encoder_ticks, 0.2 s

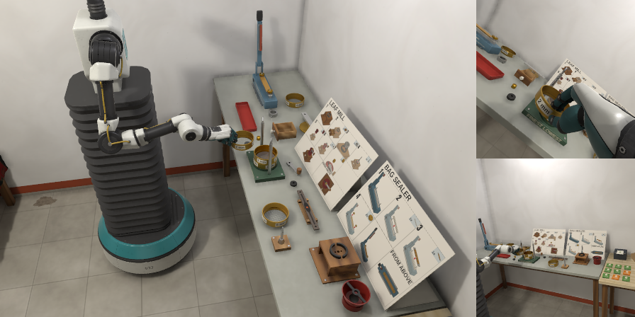R joints -11 21 114 25 -35 -4, 468 -279 134, 47 10 -87, 86 16 48, 1, tips 15 38 124, 24 53 126, 7 54 125, -10 43 56, -22 42 51. Torso joints 429. Base. Camera 256 -1653 1215, 13 75 -65, 98 -18 0
1918,2285,3340,2330,1654,2001,1,15,38,124,24,53,126,7,54,125,-10,43,56,-22,42,51,429,0,0,2048

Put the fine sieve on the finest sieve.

1982,2289,3287,2281,1646,2060,0,18,53,119,22,47,123,6,46,121,-10,43,56,-21,42,51,429,0,0,2048
